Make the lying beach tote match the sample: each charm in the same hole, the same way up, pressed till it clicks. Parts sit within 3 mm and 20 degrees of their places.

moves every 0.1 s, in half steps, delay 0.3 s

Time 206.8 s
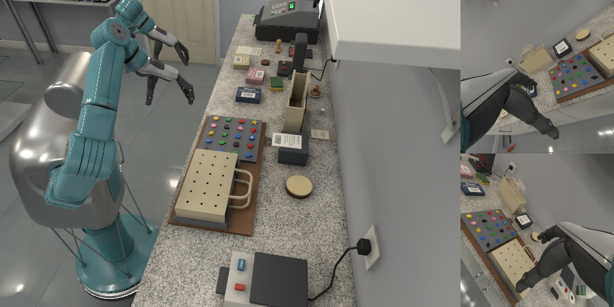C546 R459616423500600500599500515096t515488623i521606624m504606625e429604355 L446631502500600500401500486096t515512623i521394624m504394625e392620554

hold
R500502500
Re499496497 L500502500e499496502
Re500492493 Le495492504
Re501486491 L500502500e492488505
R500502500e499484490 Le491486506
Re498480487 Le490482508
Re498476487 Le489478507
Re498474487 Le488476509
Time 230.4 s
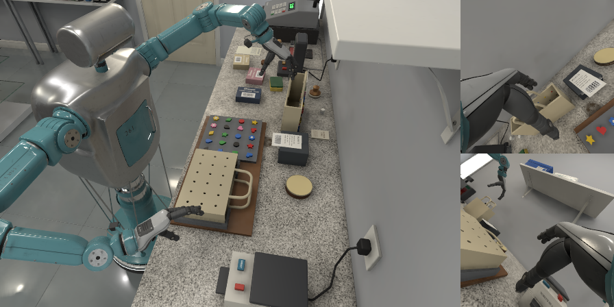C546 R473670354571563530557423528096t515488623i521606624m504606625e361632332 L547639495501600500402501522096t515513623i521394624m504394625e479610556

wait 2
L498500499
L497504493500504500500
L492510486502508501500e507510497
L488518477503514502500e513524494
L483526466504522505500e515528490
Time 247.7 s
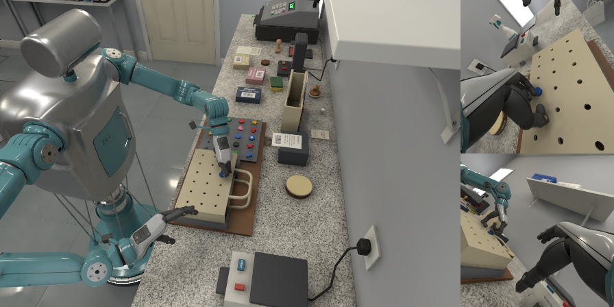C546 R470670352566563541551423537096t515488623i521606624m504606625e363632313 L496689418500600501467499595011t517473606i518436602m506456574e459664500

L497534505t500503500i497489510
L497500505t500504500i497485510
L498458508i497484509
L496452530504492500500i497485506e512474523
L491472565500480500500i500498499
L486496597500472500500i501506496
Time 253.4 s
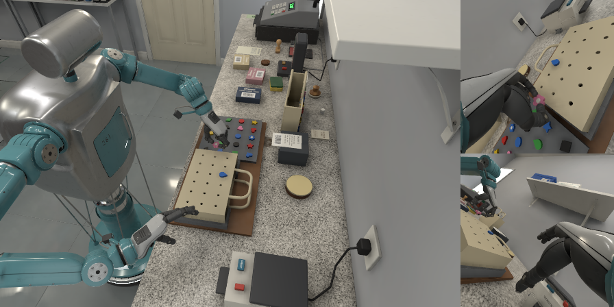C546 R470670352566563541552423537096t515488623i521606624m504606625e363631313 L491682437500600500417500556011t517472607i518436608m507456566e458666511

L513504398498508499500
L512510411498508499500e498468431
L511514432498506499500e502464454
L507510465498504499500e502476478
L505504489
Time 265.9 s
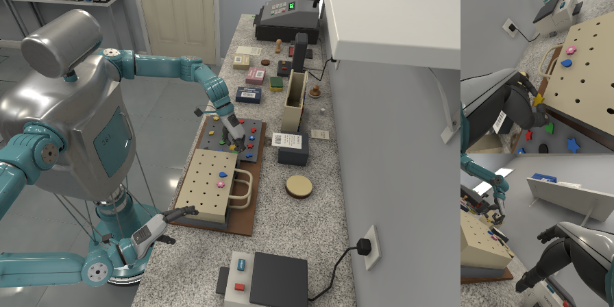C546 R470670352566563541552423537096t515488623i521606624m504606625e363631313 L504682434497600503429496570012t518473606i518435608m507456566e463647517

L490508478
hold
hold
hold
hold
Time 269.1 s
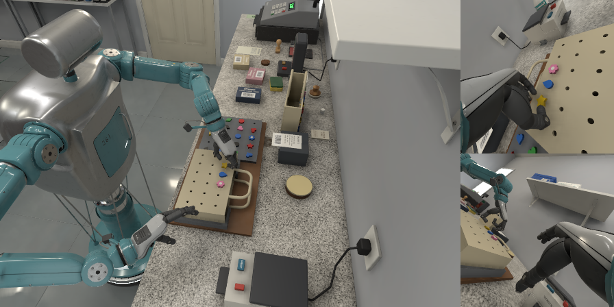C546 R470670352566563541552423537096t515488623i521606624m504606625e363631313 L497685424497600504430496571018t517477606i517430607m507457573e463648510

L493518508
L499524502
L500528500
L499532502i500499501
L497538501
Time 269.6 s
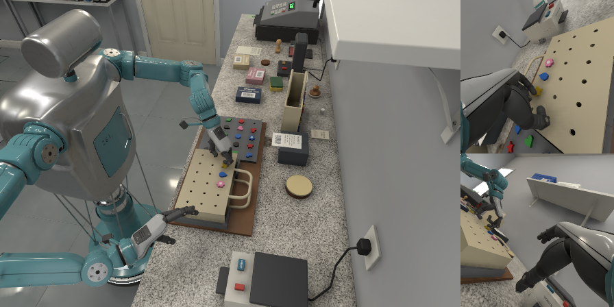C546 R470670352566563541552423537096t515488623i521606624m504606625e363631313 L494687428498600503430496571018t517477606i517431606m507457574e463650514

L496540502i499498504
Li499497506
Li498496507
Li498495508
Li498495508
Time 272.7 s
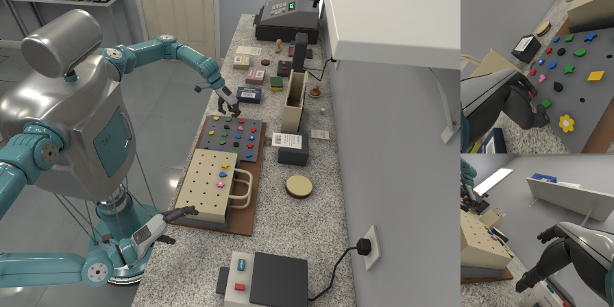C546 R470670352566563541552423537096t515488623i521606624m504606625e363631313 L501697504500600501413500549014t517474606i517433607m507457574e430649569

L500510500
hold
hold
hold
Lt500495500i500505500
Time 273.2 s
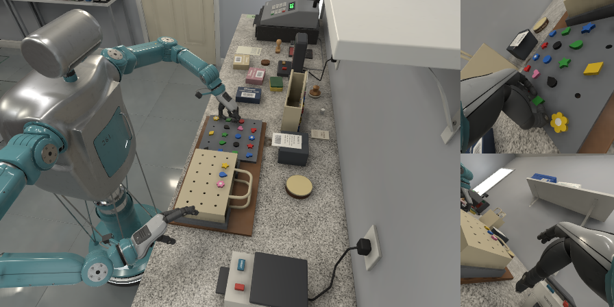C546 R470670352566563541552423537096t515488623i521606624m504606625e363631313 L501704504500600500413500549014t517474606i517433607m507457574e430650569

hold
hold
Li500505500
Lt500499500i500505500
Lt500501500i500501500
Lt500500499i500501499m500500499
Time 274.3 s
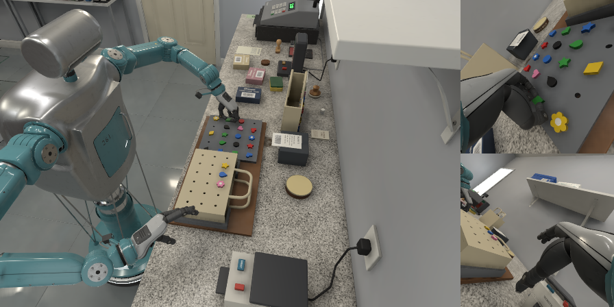C546 R470670352566563541552423537096t515488623i521606624m504606625e363631313 L501703504500600500413500549006t518469606i518439608m507457572e430650569

L495438427500514500500m500500497
L494442417500516500500m500500497
L494450410500516500500
L493462404500516500500
L495476401500516500500i500504498m500499499
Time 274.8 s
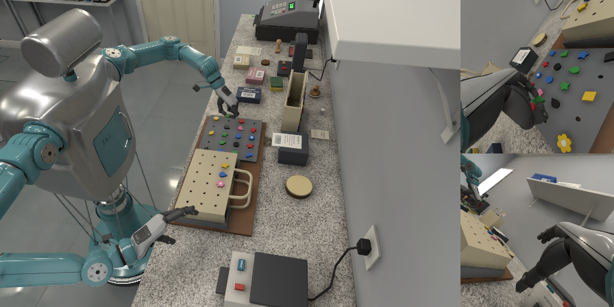C546 R470670352566563541552423537096t515488623i521606624m504606625e363632313 L500687491500600500417500556005t518468606i518439608m507457568e438647563

L494488398500516500500e554498434
L492498397500516500500
L492500397500516500500
L492502397500516500500
L492502397498516499500
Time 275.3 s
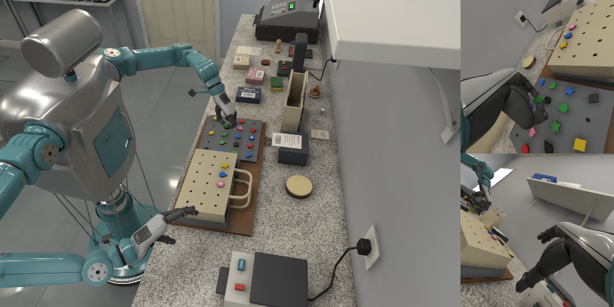C546 R470670352565563541552423537096t515488623i521606624m504606625e363631313 L499681464500600500426500568005t518468607i518439608m507456566e452647546

L494502398498516499500
L494502398500516500500
L492502397500516500500
L492502397498516499500e514492411
L492502397498516499500e509490407
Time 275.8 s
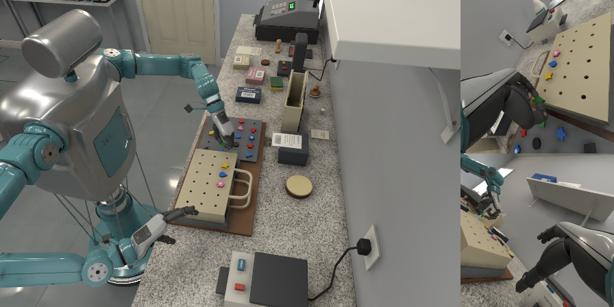C546 R470670352566563541552423537096t515488623i521606624m504606625e363631313 L497682436500600500437499578005t518468607i518439608m507456566e461649523

L492500397498516499500e503490406
L492502397498516499500
L492502397498516499500
L493506407500514500500
L496512422498512499500e484484422
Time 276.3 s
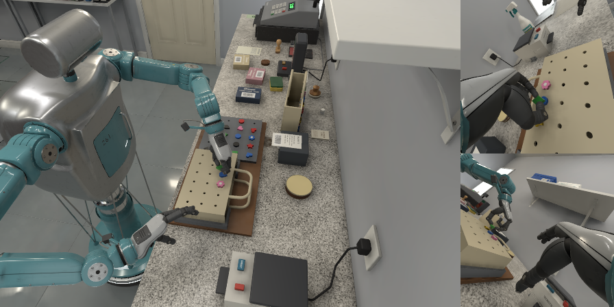C546 R470670352566563541552423537096t515488623i521606624m504606625e363631313 L495682409499600500450500586005t518468607i518439608m507456566e463647498

L499512448499508497500e488480451
L500506477e495488478
hold
hold
hold
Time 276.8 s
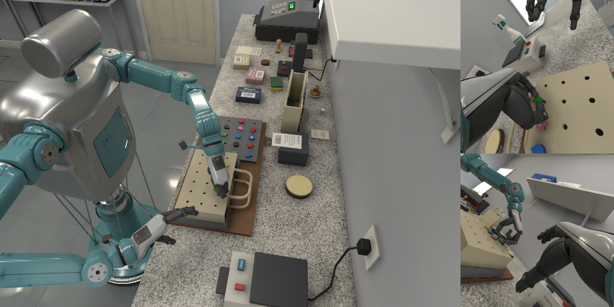C546 R470670352566563541552423537096t515488623i521606624m504606625e363631313 L493684391500600501458500591005t518468607i518439608m507456566e459643481

hold
L500502500500502500500
L500504500500506500500
L500508500500510500500e500498500
L500510500499508502500e501494503
L499510502e502492504
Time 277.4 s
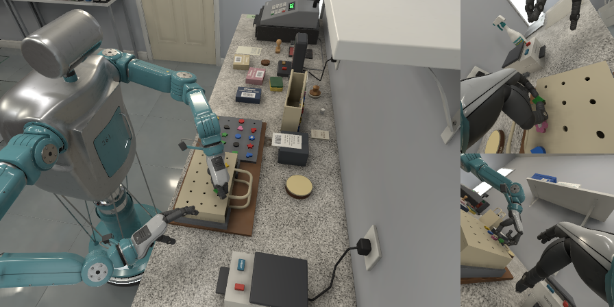C546 R470670352566563541552423537096t515488623i521606624m504606625e363631313 L493685391500600500459500591005t518468607i518439608m507456566e459643481

L499510502e501496503
L500508500e500496500
L502510501e502496501
L502508501t499498499i501504497e502494501
L502506501
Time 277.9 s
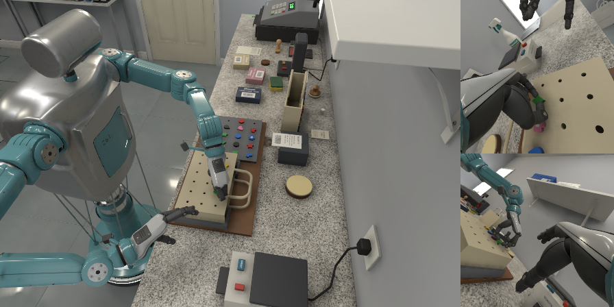C546 R470670352566563541552423537096t515488623i521606624m504606625e363632313 L493687391500600500463500593005t518468607i518439608m507456566e460642481

hold
hold
hold
hold
Lt499499499i500504498
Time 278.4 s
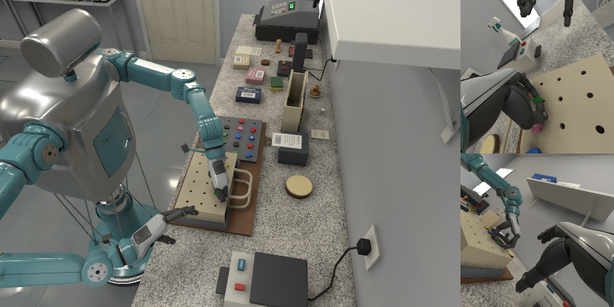C546 R470670352566563541552423537096t515488623i521606624m504606625e363632313 L493689391500600500463500593005t518468606i518439608m507456566e460641482

Lt500499500i500501500
Lt500501500i500499500
Lt500502500
L500500500t500503500i500498500
Lt500503500i500497500
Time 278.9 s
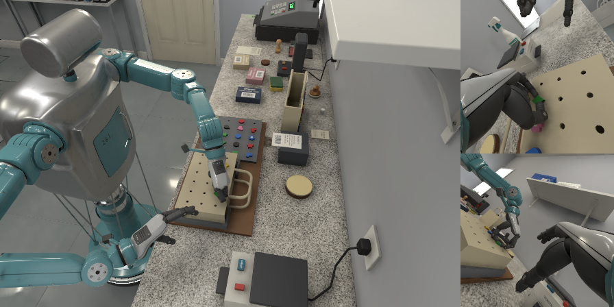C546 R470670352566563541552423537096t515488623i521606624m504606625e363632313 L493689391500600500463500593006t518468606i518439608m507456566e460641482

hold
Lm500500502
L500498500m500501505
L500486500t499500500m500500506
L499474502m500500505
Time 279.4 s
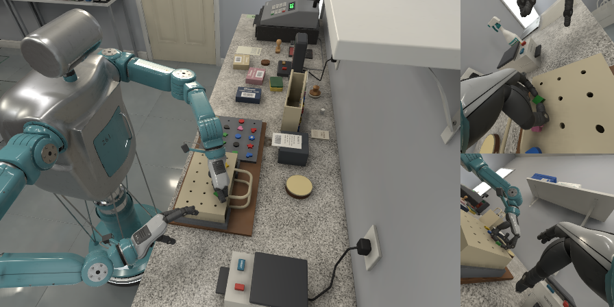C546 R470670352566563541552423537096t515488623i521606624m504606625e363632313 L493689392500600500463500593011t518472606i518435608m507456566e460641482

L497476510504500500500m500500504
L495488520509500501500
L493498526
L493504526503500502500
L494512517
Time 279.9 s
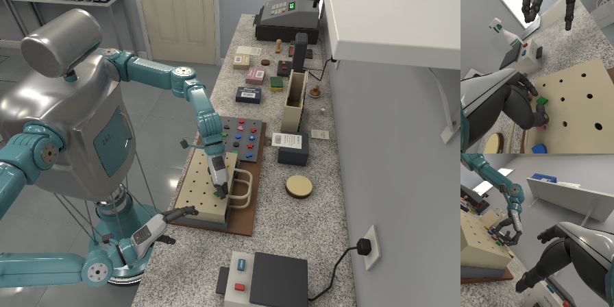C546 R470670352566563541552423537096t515488623i521606624m504606625e363632313 L493684394500600503463497593011t517472606i518435608m507456574e460639483

L497520505
L500526500
L500528500
L499534502i499498501
L499540502i499497503
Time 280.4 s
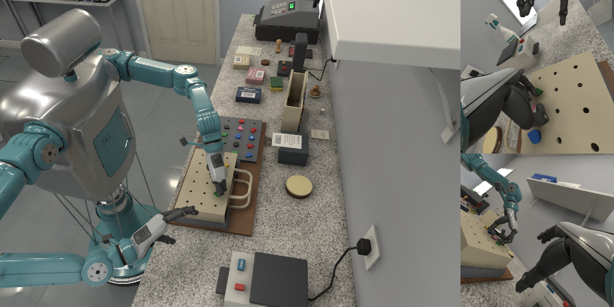C546 R470670352566563541552423537096t515488623i521606624m504606625e363631313 L492687397499600504463496593010t517472606i518436606m507457574e461640487

L500538504
Li498495507
Li498494508
Li498493509
L499528506t500504500i497488509
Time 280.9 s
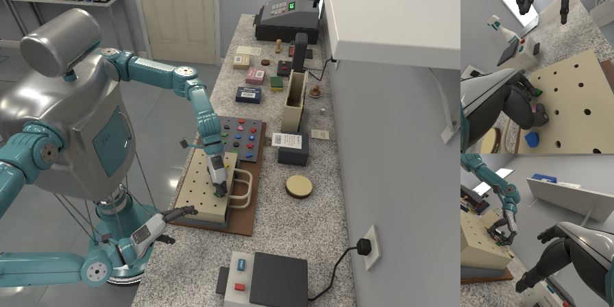C546 R470670352566563541551423537096t515488623i521606624m504606625e363632313 L492689397500600501462499593009t517472606i519438603m507457574e461642487

L499488506t499507501i496484509
L498452511t499505500i496482509e503462502
L509452531503498499500i497485505
L515476560500494500500i500502498
L521498585500490500500i501508496
L524506592500488500500i502509495
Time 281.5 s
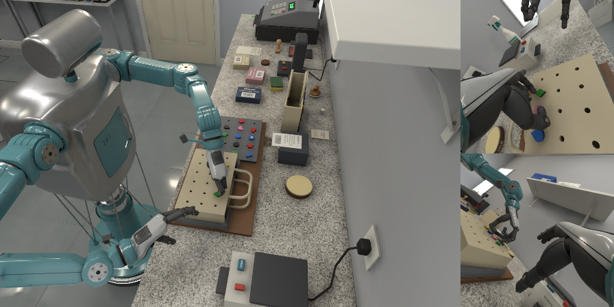C546 R470670352565563541552423537096t515488623i521606624m504606625e363631313 L493682400499600504462496592024t516478607i515420613m507457574e463637490

L525506594498490499500e504502589
L525504594498490499500e498500588
L525504594500490500500e491502584
L525506594500488500500e488504577
L525504594500488500500e484506577
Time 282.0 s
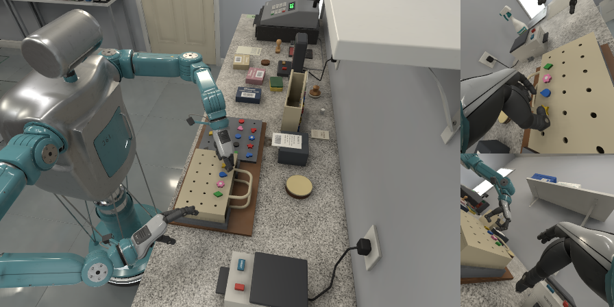C546 R470670352566563541552423537096t515488623i521606624m504606625e363631313 L499682424500600502453498588020t516478606i517429607m507457574e464638513

L525504594497490501500e479506576
L525506594497490501500e477504573
L525506594500490500500
L522504588500490500500
L521502578500490500500
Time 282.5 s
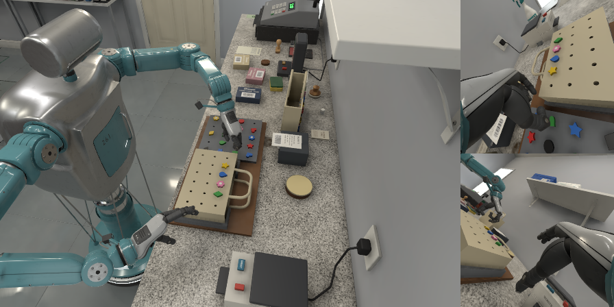C546 R470670352566563541552423537096t515488623i521606624m504606625e363631313 L505683449500600500445500583020t516478606i517429607m507457574e459639534

L511502547
L504502516
hold
hold
L501526498
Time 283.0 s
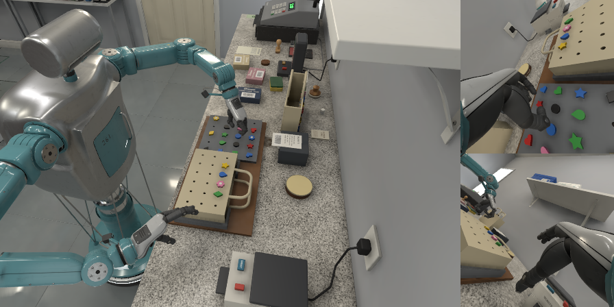C546 R470670352566563541552423537096t515488623i521606624m504606625e363631313 L509684465500600500440500580020t516478606i517429607m507457574e455640544

L501554498
L499572497
L501574498498498499500e497526498
L500562500
L500544500
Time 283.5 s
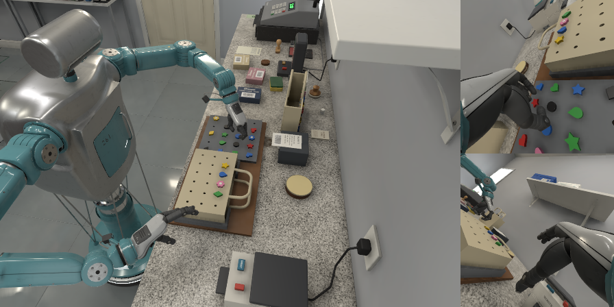C546 R470670352565563541552423537096t515488623i521606624m504606625e363631313 L509693465500600500440500580020t516478606i517429607m507457574e454645544

L498524499
hold
L500500500
hold
hold
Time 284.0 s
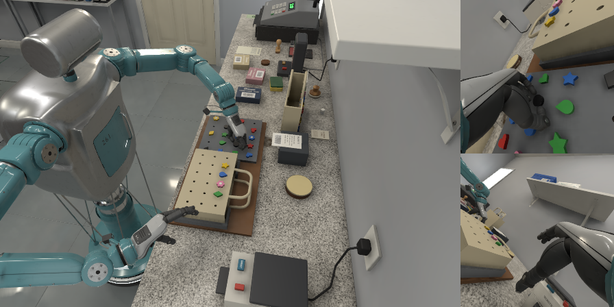C546 R470670352566563541552423537096t515488623i521606624m504606625e363632313 L509703465500600500439500579020t516478606i517429607m507456574e454648543

hold
Lt500499500i500505500
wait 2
Lt501497500i501505500
Lt501496500i501505500
Lt501496500
Lt501496500i499500500
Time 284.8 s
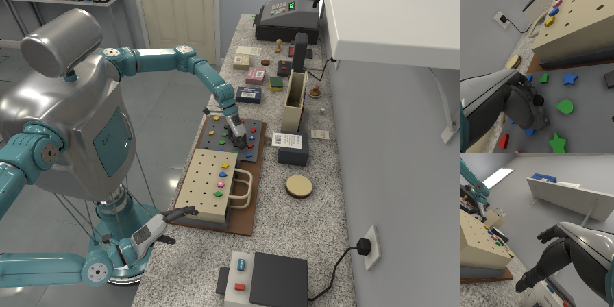C546 R470670352566563541552423537096t515488623i521606624m504606625e363632313 L509703465500600500439500579016t516477606i517434607m507457574e454648543

Lt500500499i500501499
Lt500499499i501503499m500500497
Li501504498
L500488500t500497499m500500497
L500464500i500504499m500500497
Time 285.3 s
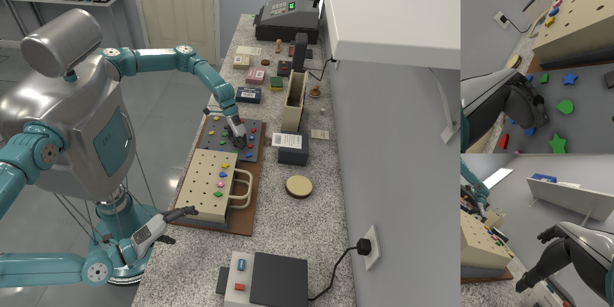C546 R470670352566563541552423537096t515488623i521606624m504606625e363632313 L509703465500600500439500579012t517473606i518436608m507456574e454648543

L499436495m500500497
L496416484m500500497
L493416465m500500497
L488432439
L483458417e529474440
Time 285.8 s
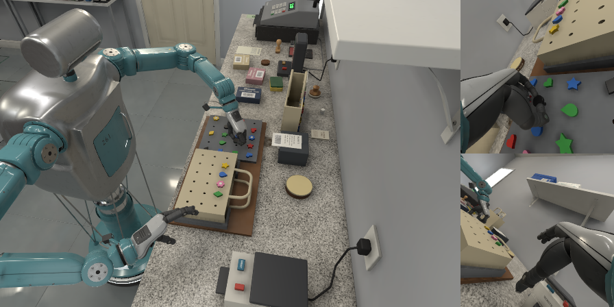C546 R470670352566563541552423537096t515488623i521606624m504606625e363632313 L509694464500600500439501579010t517472606i518437608m507456569e455643543

L481482404e530482432
L479498400e527492425
L479504400
L478502398500502500500
L478502398
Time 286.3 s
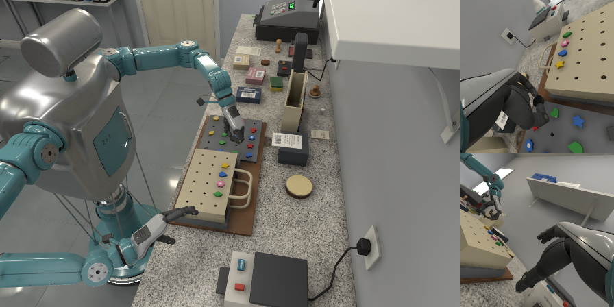C546 R470670352565563541552423537096t515488623i521606624m504606625e363631313 L505681444500600500439500579010t517472606i518437608m507456566e461638528

L478502398
L478502398e501494409
L480502399e496492406
L480502399e488494404
L477504399
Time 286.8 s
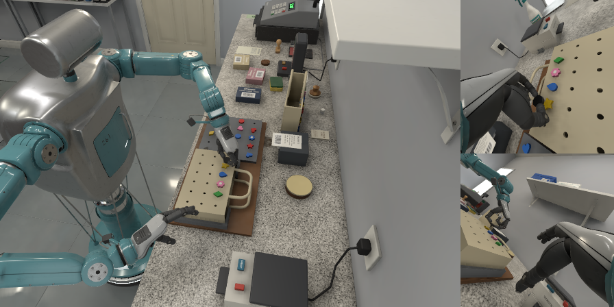C546 R470670352566563541552423537096t515488623i521606624m504606625e363631313 L499682417499600501440499580010t517472606i518437608m507456566e464638504

L477502399
L479506408
L484514422
L489514449
L495506478
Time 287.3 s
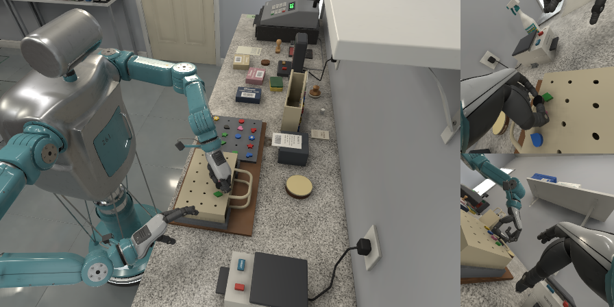C546 R470670352566563541552423537096t515488623i521606624m504606625e363632313 L493683390499600501440499580010t517472606i518437608m507456566e458637477

hold
L502500501
hold
hold
L500502500
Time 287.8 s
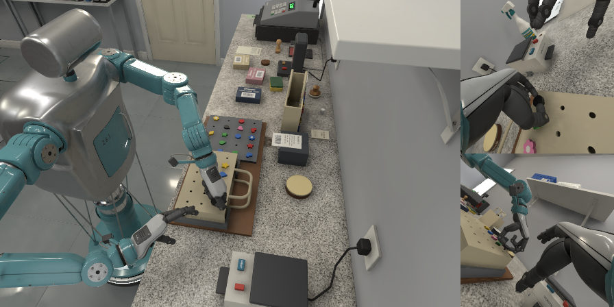C546 R470670352566563541552423537096t515488623i521606624m504606625e363631313 L491685381500600500440500580010t517472606i518437608m507456566e455638470

L503504499
L503506499
L502508501
L502510501
L500510500
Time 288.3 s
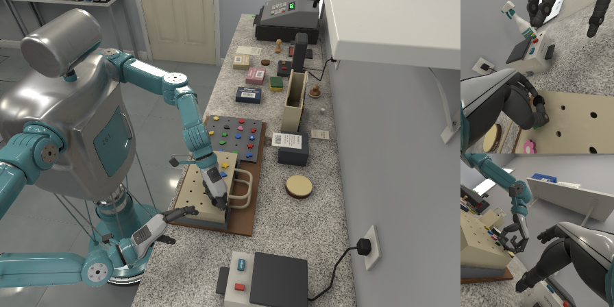C546 R470670352566563541552423537096t515488623i521606624m504606625e363631313 L492686381500600500440500580010t517472606i518437608m507456566e454639470

L498510499
L500510500t499499499i501505498m500499499
L502506501
hold
hold
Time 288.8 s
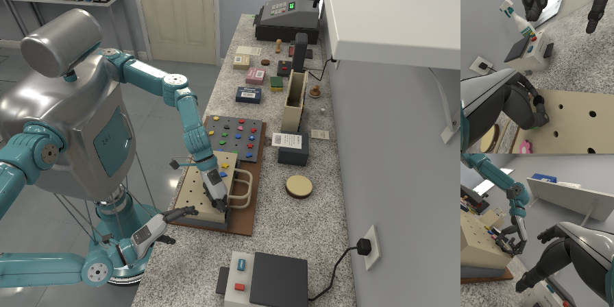C546 R470670352566563541552423537096t515488623i521606624m504606625e363631313 L492688381500600500440500580010t518472606i518437608m507456566e454640470

hold
hold
Lt499499500i500502499
Lt500500501i500501500
Lt500501500i500499500
Lt500502500i500498500
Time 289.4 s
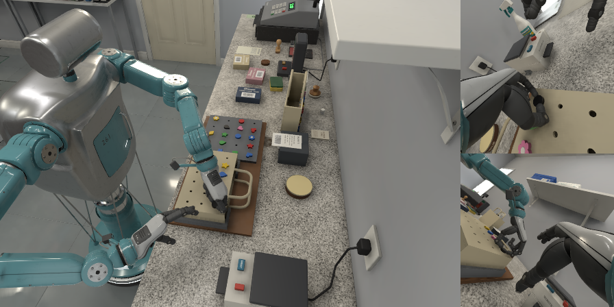C546 R470670352566563541552423537096t515488623i521606624m504606625e363631313 L492688381500600500440500580011t517472606i518437608m507455565e454640470

Lt500503500i500498500
Lt500504500i500497500
Lt500502500
Lt500500499i500497499m500501503
Li499498499m500501505
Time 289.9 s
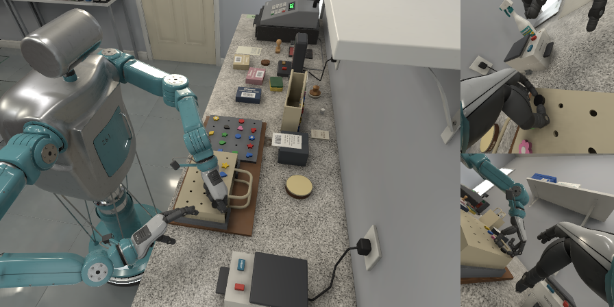C546 R470670352565563541552423537096t515488623i521606624m504606625e363632313 L492688381500600500440500580015t517476607i518434608m507455565e454640470

Lm500500506
L500492500m499500505
L500480500m499500504
L497476505502500501500
L490484517505500503500
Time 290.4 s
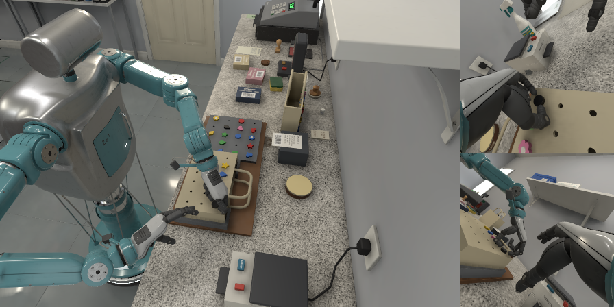C546 R470670352566563541552423537096t515488623i521606624m504606625e363631313 L492688381500600500440500580017t517476606i517431607m507456571e454640470

L484494526507500504500
L482502529e517492534
L487508522
L494516513
L498524503
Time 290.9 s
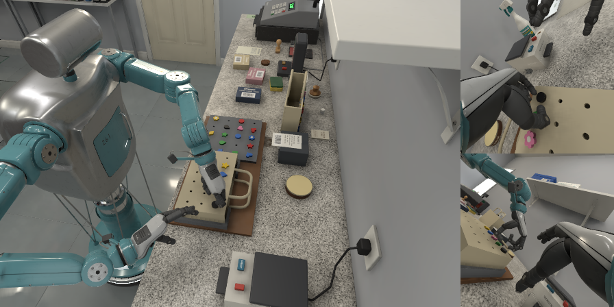C546 R470670352566563541552423537096t515488623i521606624m504606625e363631313 L489685386498600503440496580017t517476606i517431608m506456574e457637474

L498528499
L498530499
L497538501i500499502
L497538501i499498504
L496536502i499497506
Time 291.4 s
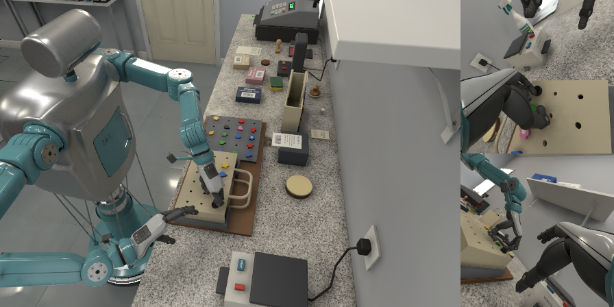C546 R470670353566563541551423537096t515488623i521606624m504606625e363631313 L489688387499600502439498580016t517476606i518433605m506456574e458639477

hold
Li498495508
Li498494509
L493510503t499502500i497491509
L495466504i497489509
L498450520i498490507
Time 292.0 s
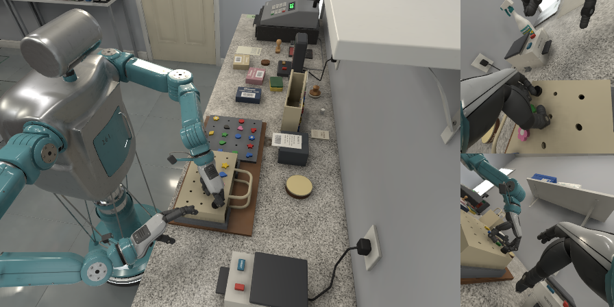C546 R470670353566563541552423537096t515488623i521606624m504606625e363632313 L489688387500600500439500579015t517476606i518434603m506456574e458640477

L498462553502498501500i500497500e521476555
L498488588500496500500i501504496e529488588
L501502603500496500500i501505495e526496604
L498504607502496501500i501504497
L498504607502496501500
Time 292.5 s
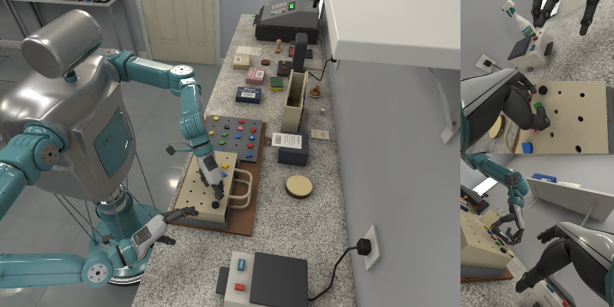C546 R470670352566563541552422537096t515488623i521606624m504606625e363631313 L488681395498600502439497579022t516478606i516424612m506456574e462636488

L497502608500496500500
L499502609
L499502609500496500500e485498606
L498502607e477496603
L498502607500496500500e469500601
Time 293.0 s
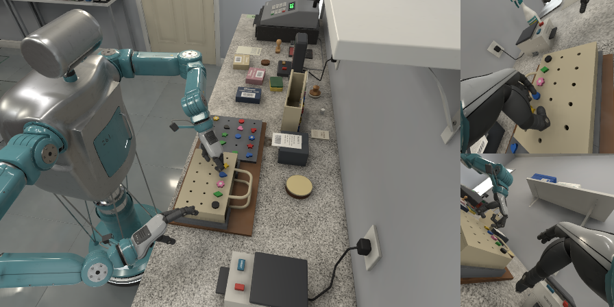C546 R470670352566563541552423537096t515488623i521606624m504606625e363631313 L488682423499600502436498577020t516478606i517429608m506456574e464637517

L498504607e463504597
L498504607501496503500e456502592
L498502607501496503500e449500588
L498502607500496500500e441500586
L498504607500496500500e435500584
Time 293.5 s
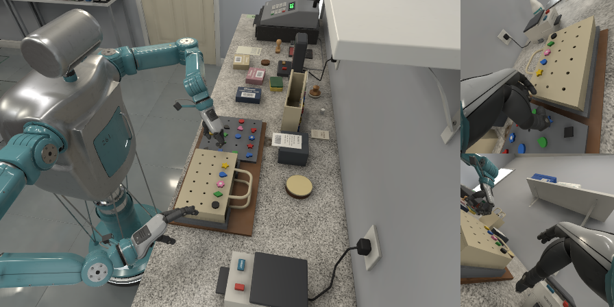C546 R470670352566563541552423537096t515488623i521606624m504606625e363631313 L487682452500600501433499575020t516478606i517429608m506456574e455637544

L498508607500496500500
L500516605500496500500
L500528600500496500500
L499542598500496500500
L499550591500496500500
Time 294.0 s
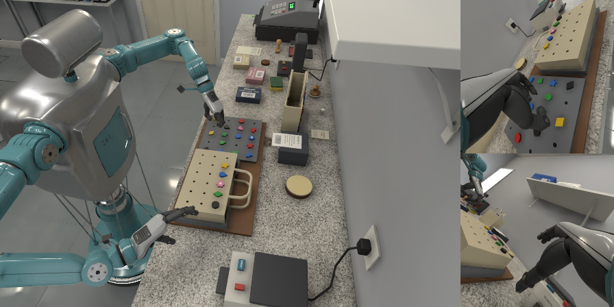C546 R470670352565563541552423537096t515488623i521606624m504606625e363631313 L487684481500600501431499572020t516478606i517429608m506456574e437638565

L500548584500496500500
L499536563
L500516531
L500504507
hold
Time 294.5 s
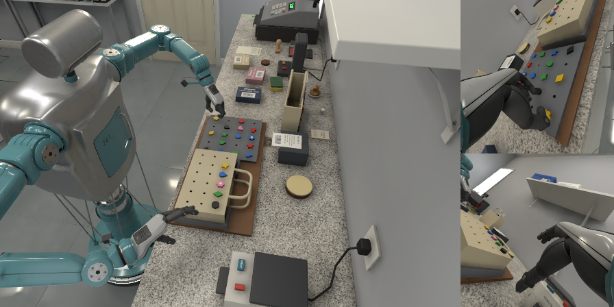C546 R470670352566563541552423537096t515488623i521606624m504606625e363631313 L487695505500600500428500570020t516478606i517429608m506456574e421639575

hold
L501518498
L502536497501498498500
L502538497
L501530498
